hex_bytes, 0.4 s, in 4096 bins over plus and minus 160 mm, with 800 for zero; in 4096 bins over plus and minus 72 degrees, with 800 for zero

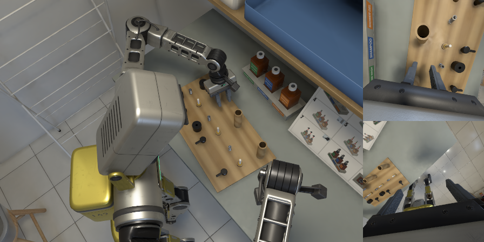R 113 840 202, 0 100 0, 12 0 -99, 110. L 21 1109 672, 10 98 -19, -90 1 -43, 32. Base. Camera 2049, -11 88 47, 99 13 0

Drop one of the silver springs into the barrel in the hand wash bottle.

8008008008008008000007DAAEF9437E26D291FB58800800800
